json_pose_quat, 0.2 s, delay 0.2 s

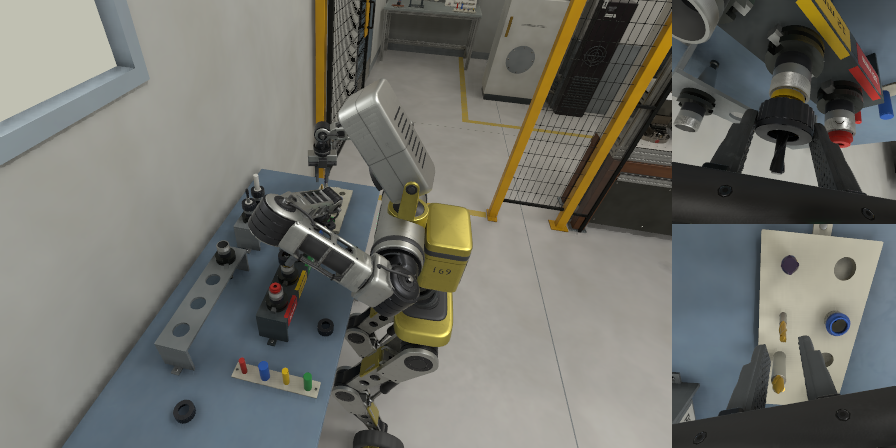R 376 -470 128, 0 0 -100, -96 -29 0, 28. L 357 45 202, 50 35 -79, -57 82 0, 49. Base. Camera 84 749 980, 14 -74 -66, -98 -21 3
{"right": {"position": [0.376, -0.470, 0.128], "rotation": [0.001, 0.804, -0.594, 0.000], "gripper": 0.028}, "left": {"position": [0.357, 0.045, 0.202], "rotation": [0.310, -0.284, 0.902, 0.098], "gripper": 0.049}, "base": [0.000, 0.000, 0.000]}

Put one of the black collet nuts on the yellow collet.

{"left": {"position": [0.357, 0.045, 0.184], "rotation": [0.310, -0.283, 0.902, 0.097], "gripper": 0.038}}
